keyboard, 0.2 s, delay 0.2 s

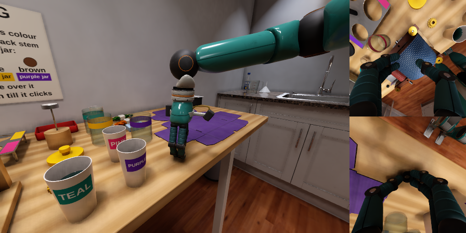R 17 205 322, -3 100 -4, -32 -5 -95, 14, tips 0 -19 146, 12 13 146, -12 11 147. L -355 -3 124, -5 100 3, 99 5 -11, 33, tips 0 26 145, 12 -25 147, -12 -25 147. Base. Head -42 17. Camera 1082, 0 30 96, 100 0 0

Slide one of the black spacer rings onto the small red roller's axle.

R> r16 x14
